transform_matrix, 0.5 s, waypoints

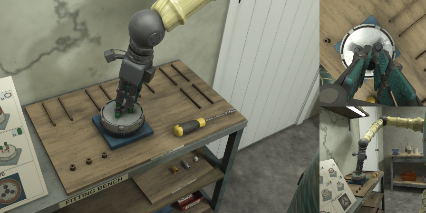R 718 -39 128, 20 10 -98, 46 -89 0, 16. Base. Camera 105 406 747, 56 -52 -65, -64 -77 6
matrix: 0.868 0.455 0.197 0.718 0.444 -0.890 0.101 -0.039 0.221 -0.001 -0.975 0.128; gripper: 0.016
base: 0.000 0.000 0.000

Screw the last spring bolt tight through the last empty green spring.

matrix: 0.689 0.708 0.154 0.717 0.690 -0.706 0.157 -0.036 0.220 -0.002 -0.975 0.123; gripper: 0.000
